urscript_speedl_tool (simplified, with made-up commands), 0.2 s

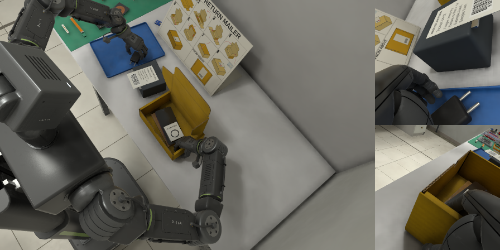R 92 1159 331, -20 96 -19, -70 0 71, 17, tips 13 24 105, 17 54 106, 3 54 105, -11 55 102, -23 56 92. L -113 1149 781, 1 100 -1, -93 1 36, 44, tips 13 -12 104, 18 -69 105, 3 -69 105, -10 -70 102, -22 -69 93. Base. Camera 1934, 10 93 36, 99 -11 0

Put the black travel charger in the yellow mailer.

right: speedl(in_tool([0.000, 0.000, 0.000, 0.00, 0.00, 0.00]), a=5)
right: rq_move(200)
right: set_thumb([0.000, 0.000, 0.000])
right: set_index([0.000, 0.000, 0.000])
right: set_middle([0.000, 0.000, 0.000])
right: set_ring([0.000, 0.000, 0.000])
right: set_little([0.000, 0.000, 0.000])
left: speedl(in_tool([-0.002, -0.002, 0.045, 0.00, 0.00, 0.00]), a=5)
left: rq_move(103)
left: set_thumb([0.000, 0.000, 0.000])
left: set_index([0.000, 0.000, 0.000])
left: set_middle([0.000, 0.000, 0.000])
left: set_ring([0.000, 0.000, 0.000])
left: set_little([0.000, 0.000, 0.000])
set_base([0.000, 0.000, 0.00])
